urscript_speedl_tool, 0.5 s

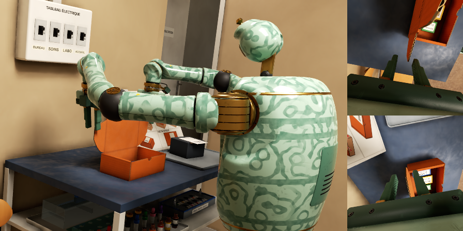R -79 261 1657, -4 100 -7, 84 -1 -54, 36. L -252 261 1395, 9 99 14, 83 0 -55, 34. Base. Camera 1317, 2 14 99, 99 -12 0

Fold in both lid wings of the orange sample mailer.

speedl(in_tool([-0.035, -0.001, 0.012, 0.00, 0.00, 0.00]), a=5) # right
rq_move(255) # right
speedl(in_tool([0.039, 0.004, 0.014, 0.00, 0.00, 0.00]), a=5) # left
rq_move(255) # left
set_base([0.000, 0.000, 0.000])
